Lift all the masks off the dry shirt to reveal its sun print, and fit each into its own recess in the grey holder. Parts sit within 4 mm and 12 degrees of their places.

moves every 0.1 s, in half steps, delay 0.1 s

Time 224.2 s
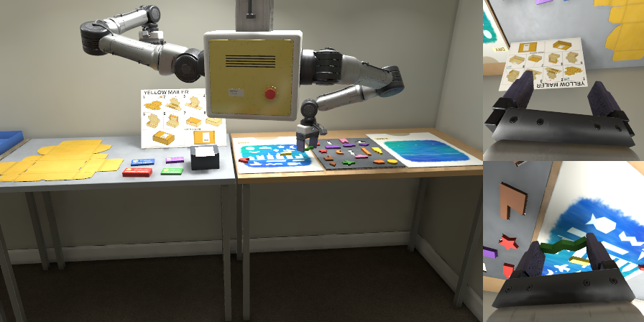C522 R575643644500600500428500431072e645563620 L399548681500600500401500517094e365522610

R584500531502460499500
R585500533500460500500
R585500533500460500500
R585500533500460500500
R584500531500460500500
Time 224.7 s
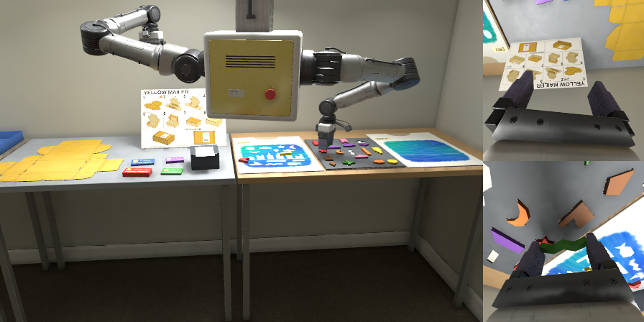C522 R597643653500600500457500410072e653555609 L399548681500600500401500517094e365522610

R584500531500460500500
R584500531501462497500e511482479
R584502531501462497500e509486483
R579506530500460500500e506492487
R568510524500462500500e503496493
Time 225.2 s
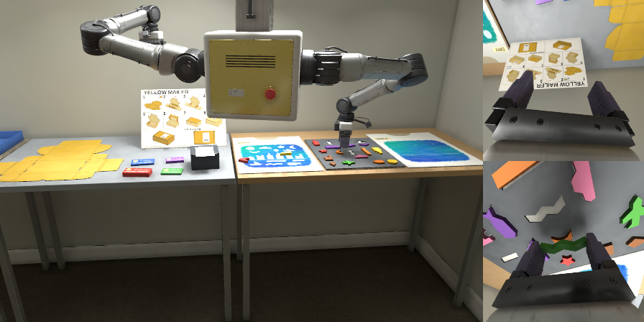C522 R619643661500600500491500400072e656552604 L399548681500600500401500517094e365522610

R551514518502468499500
R533518513500476500500
R515522505500486500500
R505524501
R500520500
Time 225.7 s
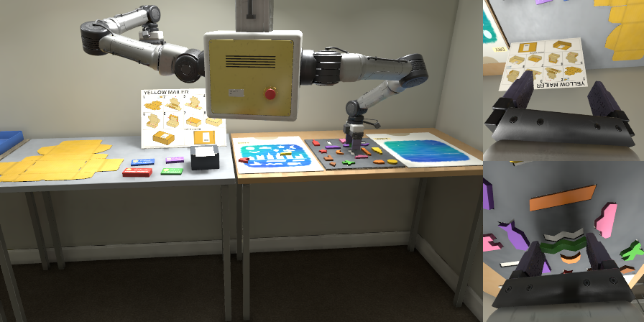C522 R627648663500600500509500400072e656552604 L399548681500600500401500517094e365522610

R498512501
R498506501
hold
hold
hold
R500506500
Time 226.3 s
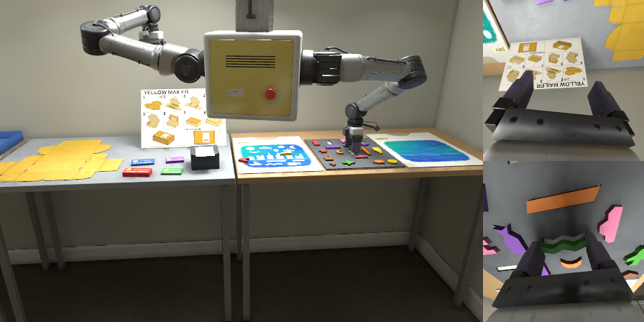C522 R627650663500600500509500400072e655554605 L399548681500600500401500517094e365522610

R499512498
R499514498
R500512500
R503510501
R500508500
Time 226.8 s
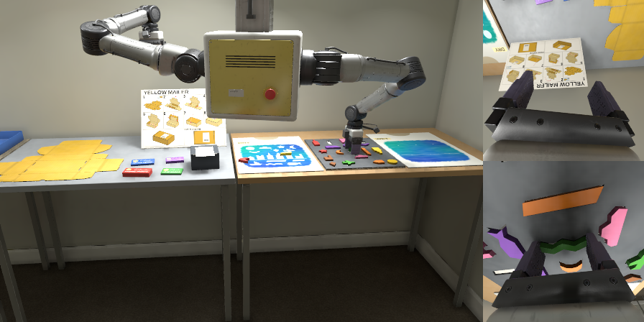C522 R627653663500600500509500400072e655555606 L399548681500600500401500517094e365522610

hold
hold
R500500500
hold
R500500500500500500510
R500500500500500500507
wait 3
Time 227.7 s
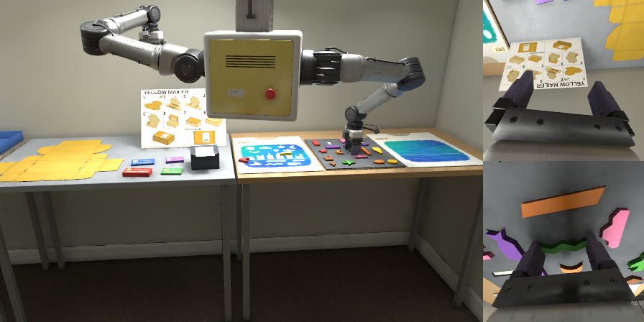C522 R627654663500600500509500400078e655556606 L399548681500600500401500517094e365522610

hold
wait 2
R500484500
R497468499
R481460500
R458462497500500500460
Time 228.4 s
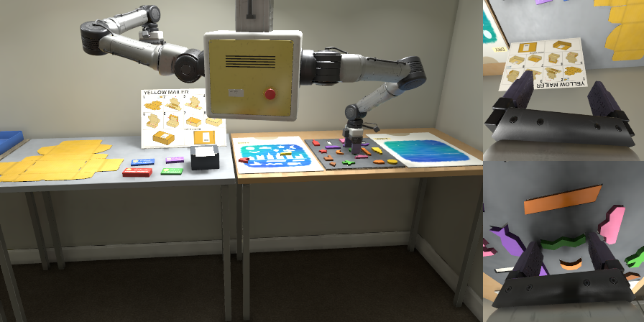C522 R626649663500600500509500400079e655553605 L399548681500600500401500517094e365522610

R427468495500498500460e492486521
R405476494500496500460
R391486493
R387494491498496501500
R384498490498496501460
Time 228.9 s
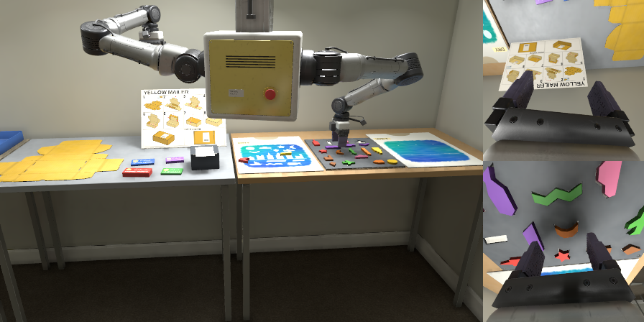C522 R604643662500600500511500401065e651553614 L399548681500600500401500517094e365522610

R384500493500496500464e455512569
R384500493e448510573
R385500492500496500500
R386502489
R387502491499496503500
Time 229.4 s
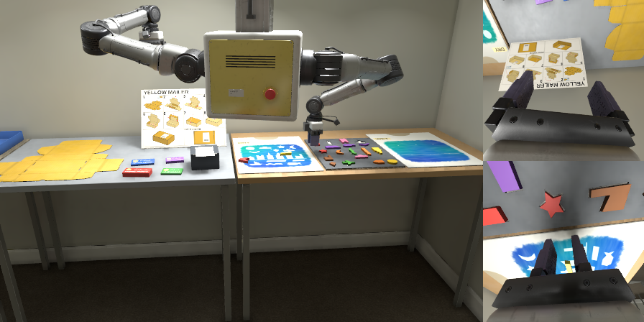C522 R574643660501600500514500401024e637557632 L399548681500600500401500517094e365522610

R394504494501496502500
R408508495500496500500
R431512495e447516539
R457516495
R480520498
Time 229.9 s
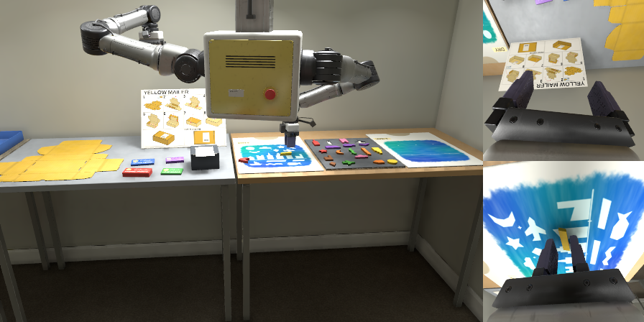C522 R552644658500600500517500401024e624562643 L399548681500600500401500517094e365522610

R495524499
R500520500
R500514500
hold
hold
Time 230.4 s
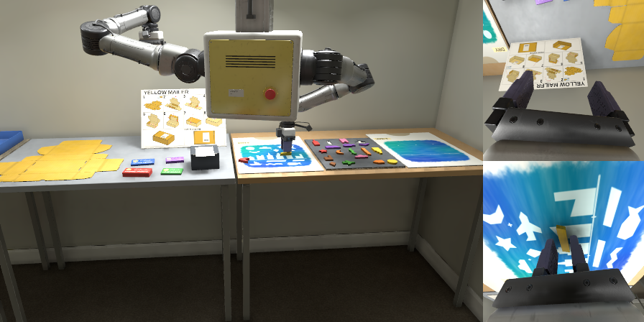C522 R549649658500600500517500401024e621566644 L399548681500600500401500517094e365522610

hold
R502510499
R502520499
R500522500
R498514501500498500500
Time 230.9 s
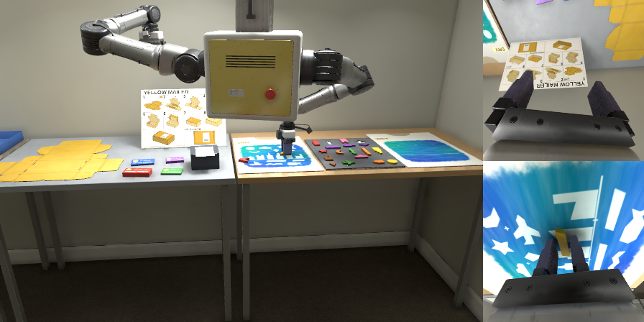C522 R549653658500600500517500401024e620568644 L399548681500600500401500517094e365522610

hold
R500502500
hold
R500500500500500500486
hold
hold
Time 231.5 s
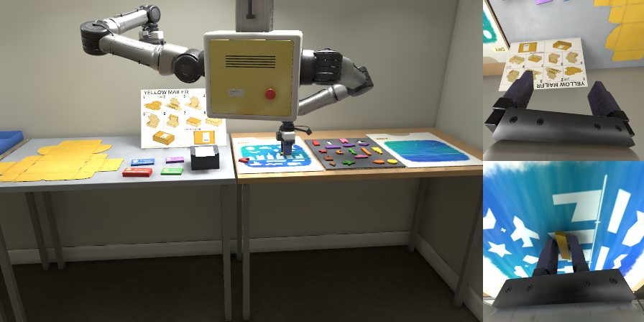C522 R549653658500600500517500402020e620568644 L399548681500600500401500517094e365522610

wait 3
R500500500500500500496
hold
hold
R500484500500500500504
R503468501500502500500
R511460507500510500500
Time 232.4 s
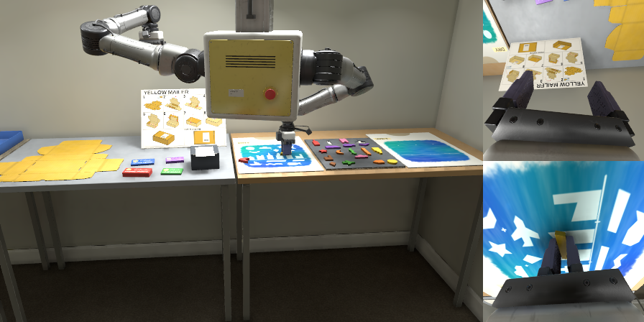C522 R549652658500600500518500402013e620568644 L399548681500600500401500517094e365522610

R520462514500518500500
R530468522500528500500
R538476528500534500500
R546486533500538500500
R549494536500538500500e528486481
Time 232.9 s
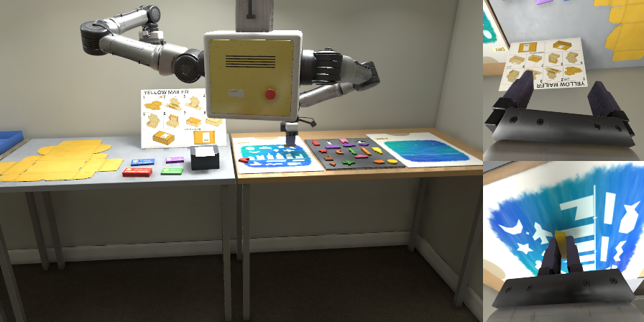C522 R556643663500600500495500400013e628562640 L399548681500600500401500517094e365522610

R549498536500538500500
R549500536500538500500
R549500536500538500500
R548500534500536500500
R549500536502538499500
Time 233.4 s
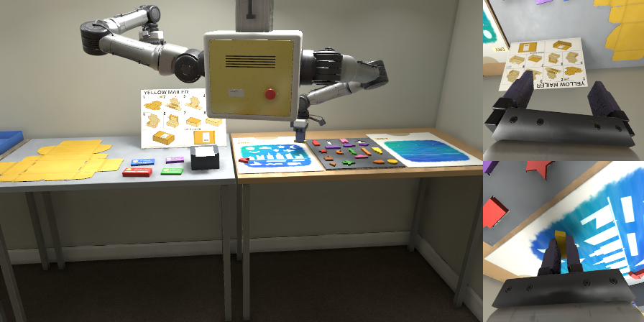C522 R568643671500600500465500406013e633561636 L399548681500600500401500517094e365522610

R549500536502538499500
R549500536500538500500
R549500536500536500500
R548500537500536500500
R548500534500538500500
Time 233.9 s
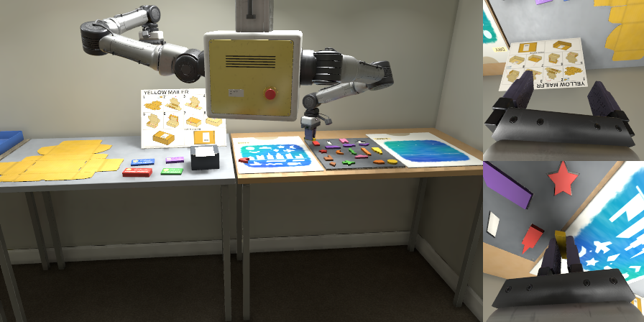C522 R582643682500600500433500426013e637561631 L399548681500600500401500517094e365522610

R548500534500538500500e506498494
R549500536500538500500e502498499
R548500537502536499500e502496499
R548500537502536499500
R549502536500538500500
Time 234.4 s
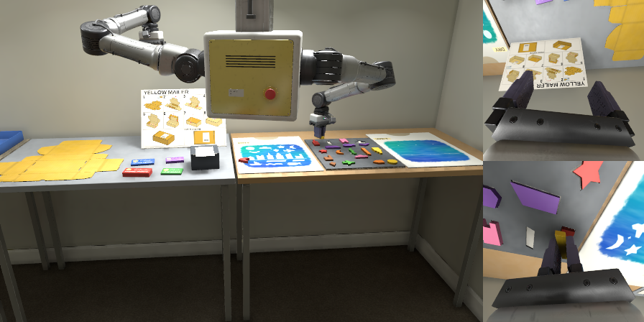C522 R594643690500600500414500450013e638561631 L399548681500600500401500517094e365522610

R548502534500538500500
R545504531500538500500
R538508528500536500500
R530516522500530500500
R518520515502522499500
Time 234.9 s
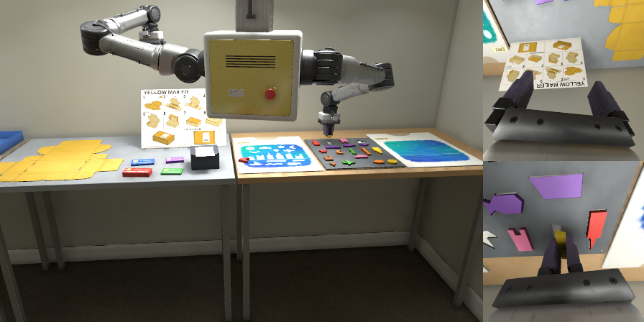C522 R606644698500600500402500482013e637563631 L399548681500600500401500517094e365522610

R509524507
R503524501
R500518500500500500500
R500512500
hold
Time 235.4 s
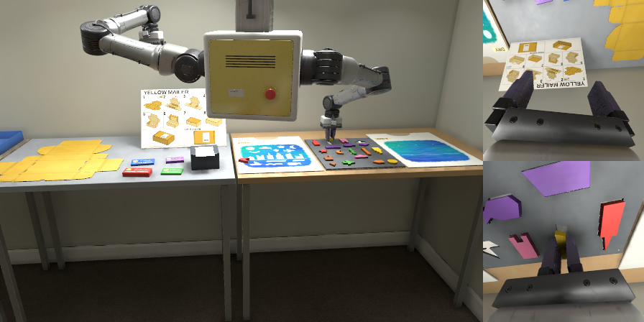C522 R608649700500600500400500492013e635566632 L399548681500600500401500517094e365522610

R500502500
hold
hold
R498506501
R498512501
R499514498
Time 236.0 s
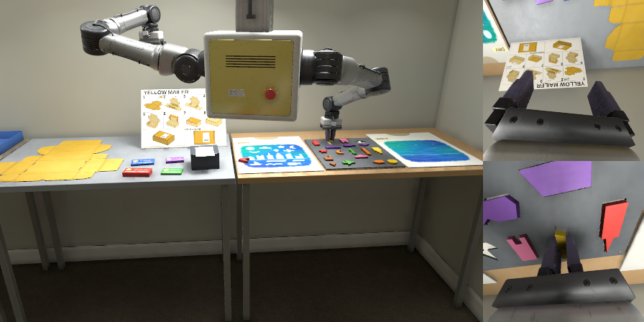C522 R608651700500600500400500492013e634567632 L399548681500600500401500517094e365522610

R500512500
R502510499e496500505
R500508500
R500504500
hold
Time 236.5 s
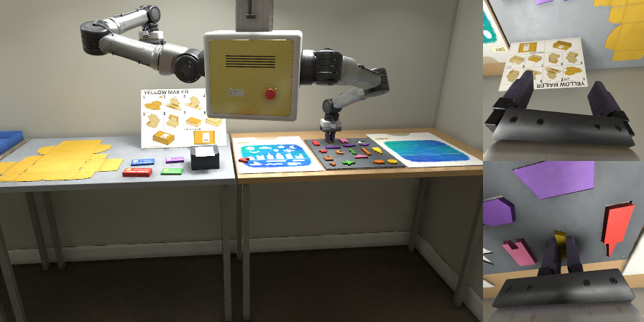C522 R608653700500600500400500492013e634568633 L399548681500600500401500517094e365522610

hold
R500500500500500500510
R500500500500500500507
hold
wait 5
R500484500
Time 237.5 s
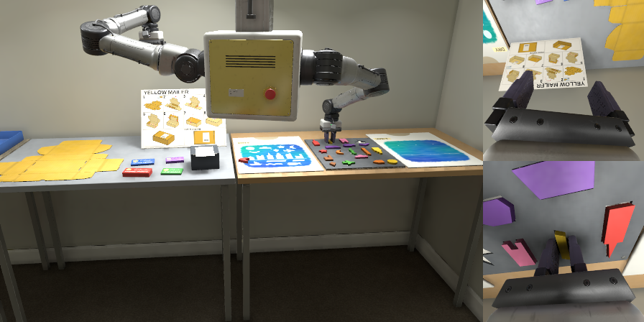C522 R608653700500600500400500492020e633568633 L399548681500600500401500517094e365522610

R496470498
R485460490500494500500
R466460478498486501531
R439468464498480501500
R421476454500476500500e506480499
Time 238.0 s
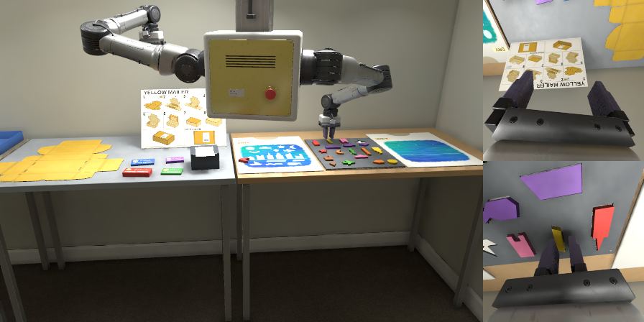C522 R603645697500600500401500485020e637563631 L399548681500600500401500517094e365522610

R409486445500474500500e499486505
R405494443500474500500e489492513
R402500442500474500500e483502518
R402500442498474501500
R402500442498474501500
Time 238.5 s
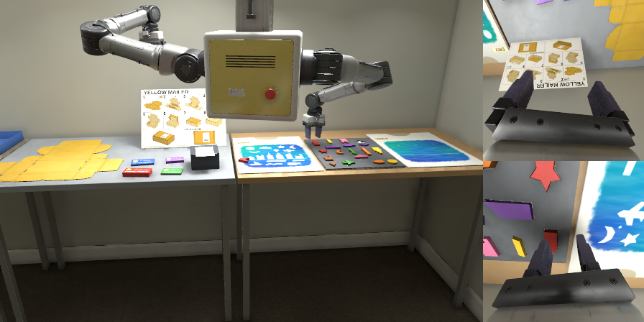C522 R579643683500600501407500463051e634562635 L399548681500600500401500517094e365522610

R403500444500474500500
R403500444500472500500
R403500444500472500500
R402500442498474501500e446512537
R402502442498474501500e438512540
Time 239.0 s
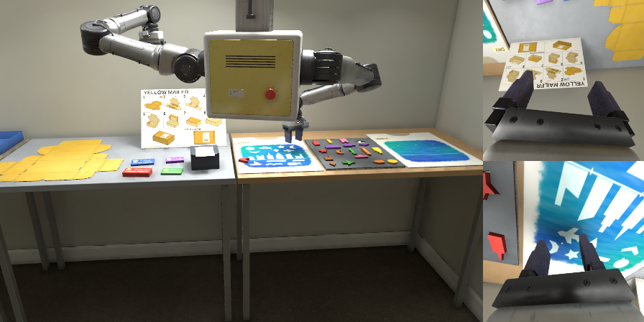C522 R554643668500600501419500441051e623565643 L399548681500600500401500517094e365522610

R403500444500474500500e432516539
R404500441500474500500e427518537
R404500441500474500500
R403500444500474500500
R403500444500474500500
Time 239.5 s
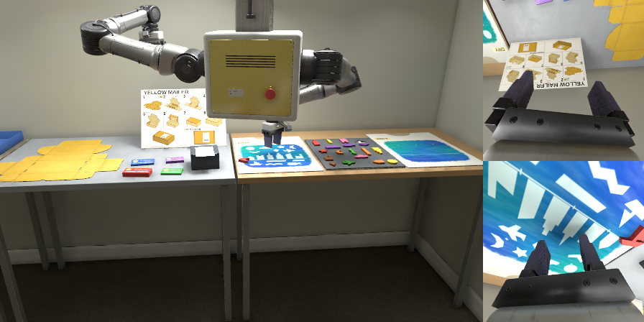C522 R528643653500600500435500424051e603570652 L399548681500600500401500517094e365522610

R405502443498472501500
R411506446498472501500
R421508454500474500500
R442512465500480500500
R463516478500486500500e455508504
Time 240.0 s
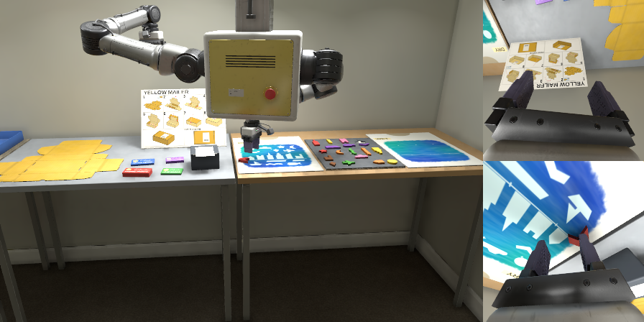C522 R505644640500600500455500411051e581576656 L399548681500600500401500517094e365522610

R485522490500492500500
R495522499
R500518500
R500512500
hold
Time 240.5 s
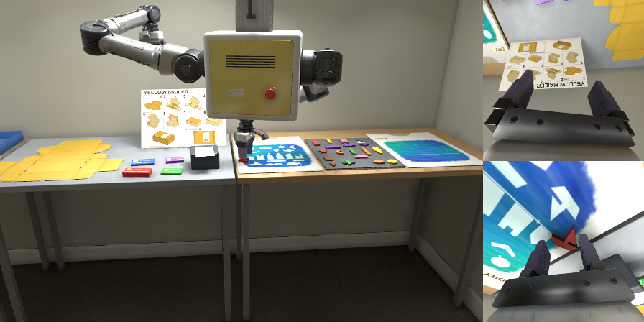C522 R502649638500600500460500409051e578578656 L399548681500600500401500517094e365522610

hold
R500500500
hold
R500502500
R500510500
R500520500
R500520500
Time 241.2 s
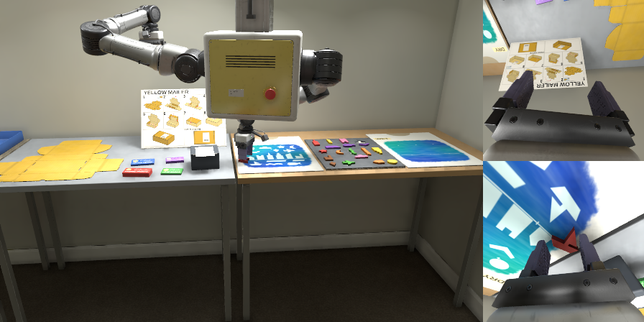C522 R502651638500600500459500409051e577579655 L399548681500600500401500517094e365522610

R500516500
R500508500
hold
hold
R500498500500500500486
hold
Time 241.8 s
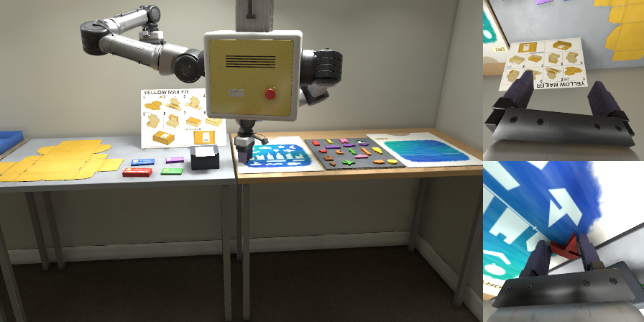C522 R502654638500600500459500409051e577581655 L399548681500600500401500517094e365522610

R500500500
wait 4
R500500500500500500496
hold
hold
R500484500500500500504
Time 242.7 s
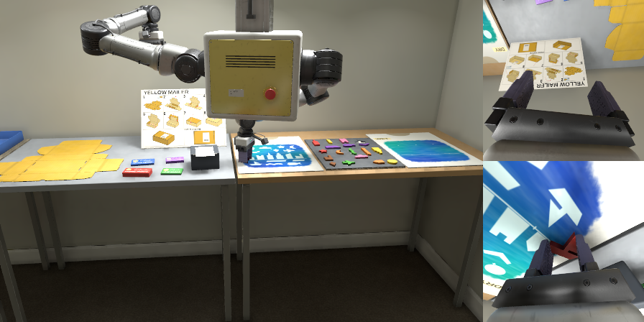C522 R502653638500600500459500409041e577581655 L399548681500600500401500517094e365522610

R501468502
R510460505500510500500
R522462510500520500500
R538468517500530500500
R550476521500536500500
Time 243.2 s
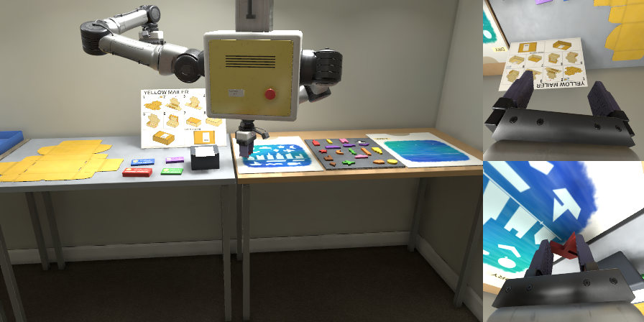C522 R504646639500600500453500412040e581577656 L399548681500600500401500517094e365522610

R557486524500540500500
R558494526500540500500e563492488
R558500526500540500500e561492484
R559500528500540500500
R559500528500540500500
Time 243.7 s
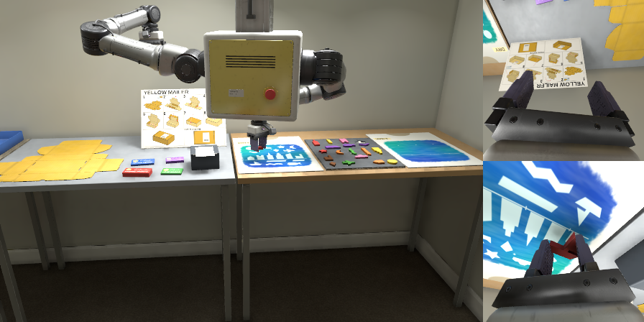C522 R520643646500600500423500436040e600575652 L399548681500600500401500517094e365522610

R558500526500540500500
R558500526500540500500
R558500526500540500500
R560502527500540500500
R560500527500538500500
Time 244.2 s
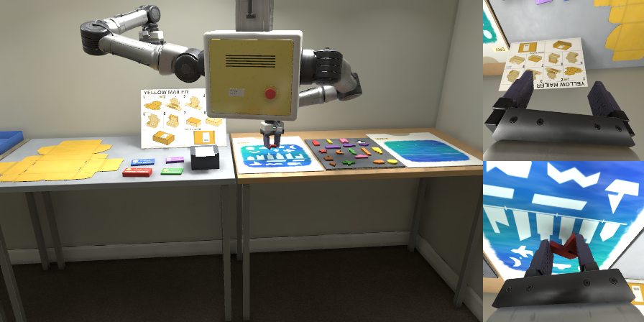C522 R535643653500600500405500467040e615574645 L399548681500600500401500517094e365522610

R559500528500538500500e546490475
R558500526500540500500
R559500528500540500500
R559500528500540500500
R559500528499540498500
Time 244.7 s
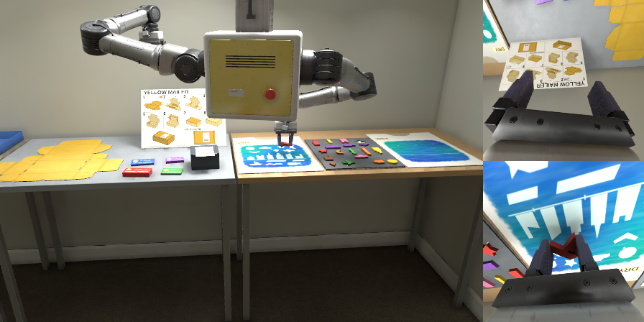C522 R549643659499600500400499499040e625573639 L399548681500600500401500517094e365522610

R558500526499540498500
R558500526502540499500
R558500526502540499500
R558500526500538500500e529488475
R559500528500538500500
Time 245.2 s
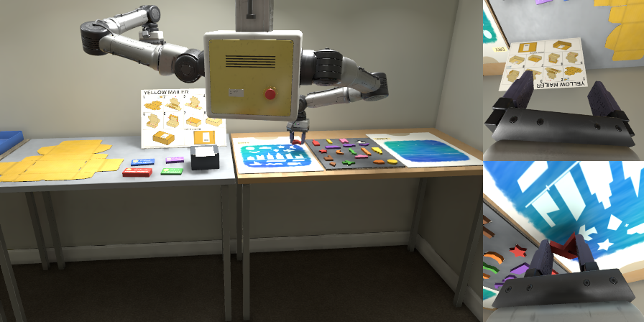C522 R566643667500600500408500538040e635571630 L399548681500600500401500517094e365522610

R559500528500540500500
R559500528500540500500
R558500526500540500500
R558500526502540499500
R560500527502540499500
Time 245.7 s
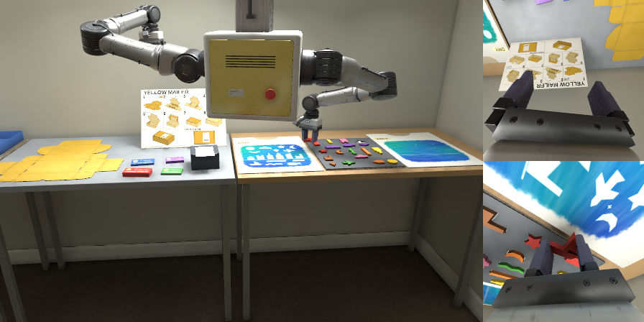C522 R581643674500600500427500569040e641570624 L399548681500600500401500517094e365522610

R558500526500538500500
R558500526500538500500e512490488
R559500528500540500500
R559500528500540500500
R559500525500540500500
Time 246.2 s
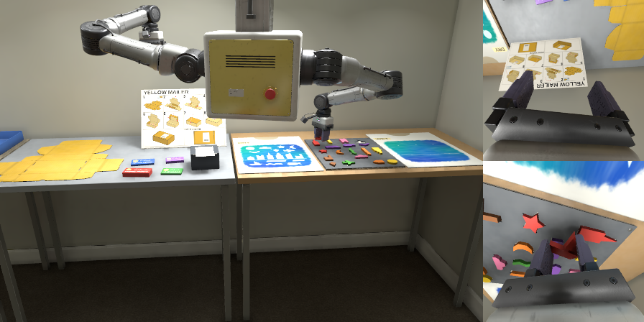C522 R597643681500600500456500590040e644568620 L399548681500600500401500517094e365522610

R558500526502540499500
R559500528502540499500
R559500528500540500500
R560500527500540500500
R558500526500538500500
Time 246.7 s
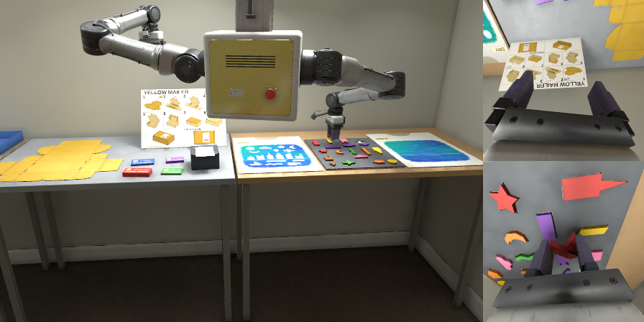C522 R610643687500600500488500599040e645569618 L399548681500600500401500517094e365522610

R558500526500538500500
R558500526500540500500e497494507
R559500528502540499500
R559498528502540499500
R559500528500540500500
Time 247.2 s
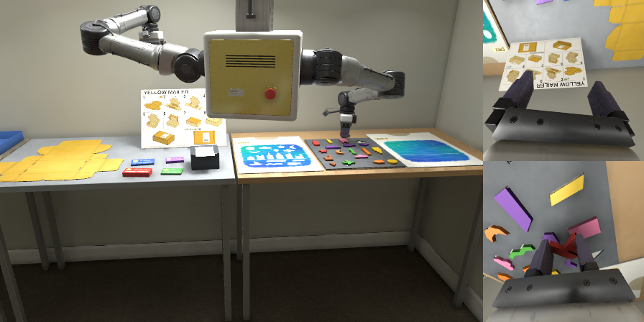C522 R628643694500600500527500596040e644568620 L399548681500600500401500517094e365522610

R558500526500540500500
R558502526500538500500
R554504524502540499500
R546510522499538498500
R535516516499532498500
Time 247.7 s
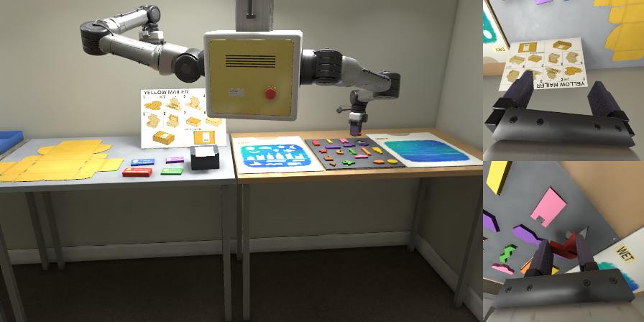C522 R642643701500600500560500580040e640570624 L399548681500600500401500517094e365522610

R522520513500522500500
R512522504502512499500
R503524501
R500520500
R500512500
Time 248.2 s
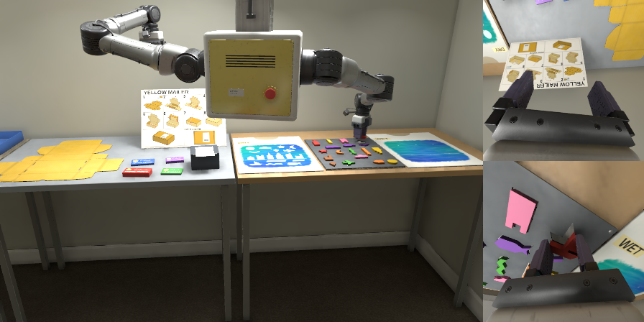C522 R646649703500600500570500571040e637574627 L399548681500600500401500517094e365522610

R500504500
R500502500
hold
hold
R498506501
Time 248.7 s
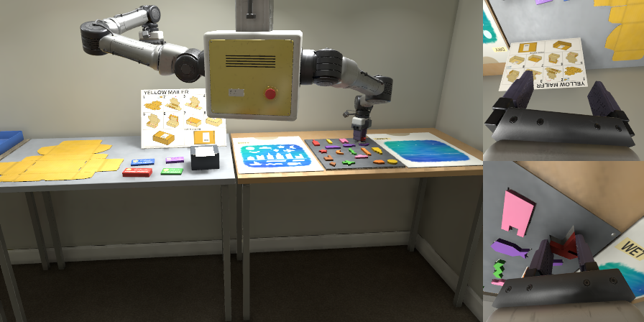C522 R646650703500600500570500571040e636574627 L399548681500600500401500517094e365522610

R498512501
R500514500
R500512500
R502510499
R500508500
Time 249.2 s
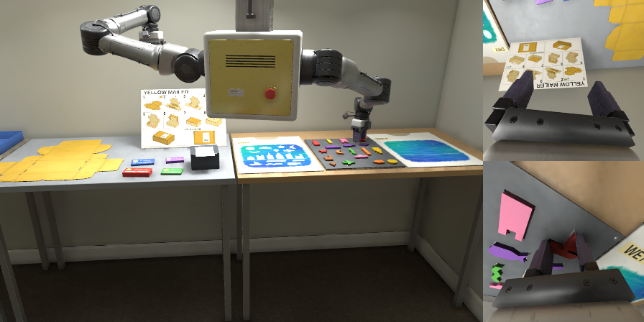C522 R646653703500600500570500571040e635576628 L399548681500600500401500517094e365522610

hold
hold
R500500500500500500510
R500500500500500500507
hold
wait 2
